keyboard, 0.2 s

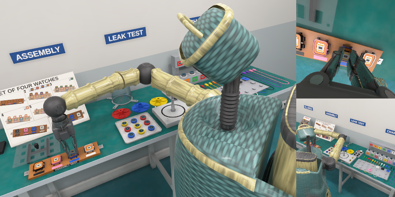R -421 632 726, 0 100 1, 92 -1 39, 20. Base. Camera 1459, -5 49 87, 99 11 0

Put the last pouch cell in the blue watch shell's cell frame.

> a1 f3 s1 x4
